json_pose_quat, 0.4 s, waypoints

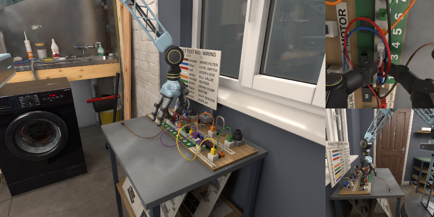R 774 51 74, 0 0 -100, -100 -4 0, 6, tips 0 -15 175, 30 95 176, 0 14 178, -30 94 176. Base. Camera 354 -707 447, 40 84 -36, 90 -44 -2
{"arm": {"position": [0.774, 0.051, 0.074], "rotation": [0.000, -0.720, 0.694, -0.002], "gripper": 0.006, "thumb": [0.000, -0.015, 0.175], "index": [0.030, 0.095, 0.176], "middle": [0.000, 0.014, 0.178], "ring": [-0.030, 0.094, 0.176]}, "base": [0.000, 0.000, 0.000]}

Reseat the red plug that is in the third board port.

{"arm": {"position": [0.777, 0.046, 0.071], "rotation": [-0.020, -0.719, 0.694, 0.023], "gripper": 0.000, "thumb": [0.000, 0.005, 0.166], "middle": [0.000, -0.019, 0.160], "ring": [-0.030, 0.095, 0.176]}}
